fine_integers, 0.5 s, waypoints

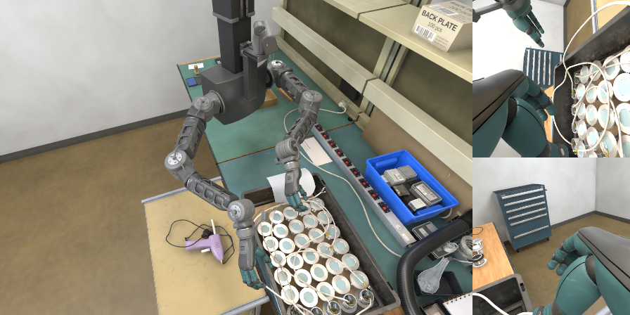R 765 -509 1038, 65 20 -73, 41 -91 11, 56, tips 15 11 125, 21 82 125, 4 82 125, -12 83 121. L 666 -219 1044, 67 19 -71, -38 92 -11, 44, tips 15 -17 125, 21 -76 126, 4 -77 126, -12 -77 122. Base. Camera 935 -718 1921, -54 39 -75, 63 78 -5
76534,-50949,103826,-28035,-6690,-11254,5606,1498,1127,12452,2085,8246,12502,355,8219,12507,-1220,8278,12140,66597,-21870,104354,-5055,23116,593,4407,1538,-1740,12461,2100,-7632,12562,408,-7662,12561,-1245,-7702,12168,0,0,0

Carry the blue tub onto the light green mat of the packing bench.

77869,-50613,104259,-27944,-6186,-11645,5574,1524,1088,12452,2128,8200,12485,355,8298,12452,-1217,8295,12142,67009,-21931,104333,-5057,23156,602,4423,1549,-1708,12464,2094,-7584,12578,411,-7604,12491,-1248,-7684,12165,0,7,1
